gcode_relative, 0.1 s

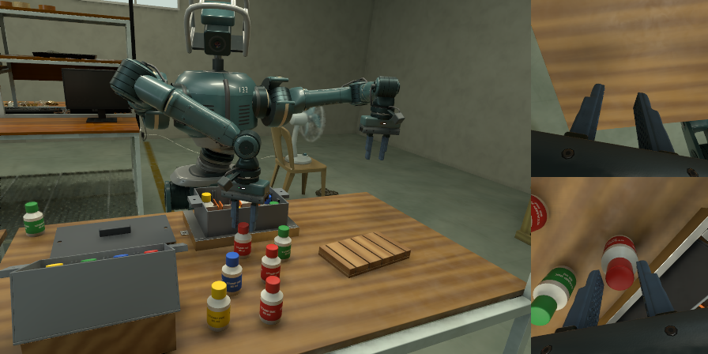R 479 -45 90, 1 -1 -100, -65 -76 0, 37. L 388 413 224, -1 0 -100, -35 -94 0, 33. Base. Camera 1243 -318 492, -87 37 -32, 37 93 6

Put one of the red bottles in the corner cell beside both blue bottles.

T1 G91 G1 X0.0 Y0.0 Z0.0 A0.0 B0.0 C0.0 S21.6
